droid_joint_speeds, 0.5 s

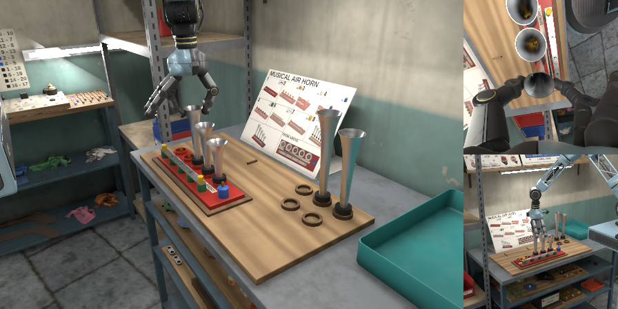R joints -1 43 35 108 -36 41 -106, 625 287 230, 0 0 -100, -96 30 0, 46, tips 0 -39 176, 30 125 156, 0 30 178, -30 125 156. Torso joints 709. Base. Camera 210 -593 523, 48 77 -42, 84 -54 -4

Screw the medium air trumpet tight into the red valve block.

[-0.28, -0.10, -0.38, -0.01, 0.40, -0.11, 1.29, 0.82, 0.000, 0.024, -0.005, 0.000, -0.017, 0.014, 0.000, -0.029, -0.010, 0.000, -0.017, 0.014, 0.000, 0.000, 0.000, 0.000]
